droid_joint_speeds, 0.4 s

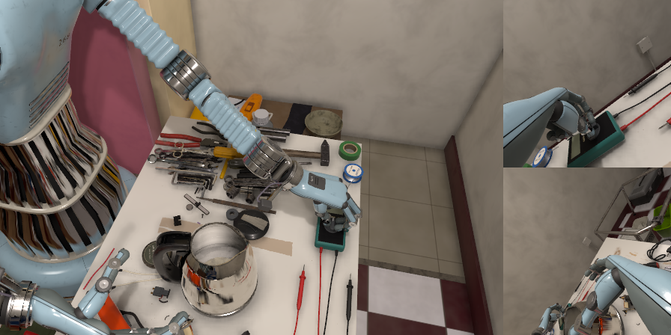R joints -10 26 38 124 85 -48 60, 487 -344 237, 44 89 -6, 79 -42 -44, 108, tips 16 23 126, 25 155 127, 7 155 127, -11 156 122, -28 156 103. L joints 66 9 -36 56 -13 -51 61, 781 -30 48, 7 0 -100, -100 -3 -7, 8, tips 17 -75 126, 26 -99 128, 6 -101 128, -9 -63 71, -20 -61 62. Torso joints 112. Camera 691 -559 815, -13 64 -75, 98 20 0

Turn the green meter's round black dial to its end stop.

[0.00, 0.00, 0.00, 0.00, 0.00, 0.00, 0.00, 0.00, 0.000, 0.000, 0.000, 0.000, 0.000, 0.000, 0.000, 0.000, 0.000, 0.000, 0.000, 0.000, 0.000, 0.000, 0.000, 0.02, -0.01, 0.00, -0.04, 0.00, 0.02, 0.01, 0.95, 0.000, 0.009, 0.004, -0.001, 0.005, -0.002, 0.000, 0.002, -0.002, 0.000, 0.000, 0.000, 0.000, 0.000, 0.000, 0.000]
